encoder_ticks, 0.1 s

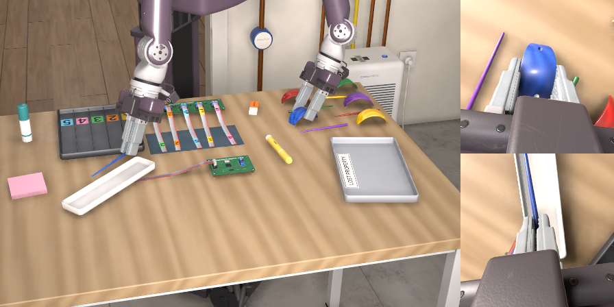R joints 71 42 39 81 56 -14 -33, 175 -655 74, -5 -45 -89, -100 9 1, 6. L joints -37 75 13 57 50 40 -122, 404 -210 25, -23 -44 -86, -88 47 -1, 39. Torso joints 792. Camera 1037 -1776 879, -41 76 -50, 88 48 1
2856,2528,2493,2974,2682,1894,1670,6,1627,2906,2199,2698,2617,2507,659,39,792

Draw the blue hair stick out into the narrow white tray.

2855,2528,2498,2968,2684,1884,1683,6,1627,2906,2199,2698,2617,2508,659,29,792
